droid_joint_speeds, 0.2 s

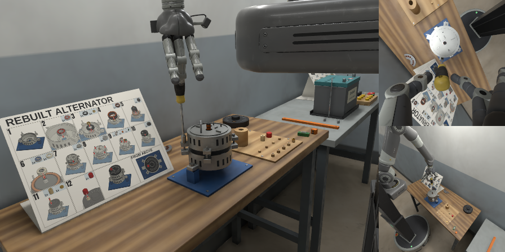R joints 43 24 21 126 -25 38 -152, 449 -174 314, 0 0 -100, -66 75 0, 42, tips 0 -34 176, 30 125 157, 0 32 178, -30 122 160. Torso joints 983. Base. Camera 21 530 433, 47 -82 -31, -88 -48 -7

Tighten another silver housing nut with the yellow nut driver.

[0.12, 0.03, 0.14, -0.01, -0.13, 0.03, -0.59, 0.72, 0.000, 0.000, 0.000, 0.000, 0.000, 0.000, 0.000, 0.000, 0.000, 0.000, 0.000, 0.000, 0.000, 0.000, 0.000, 0.00]
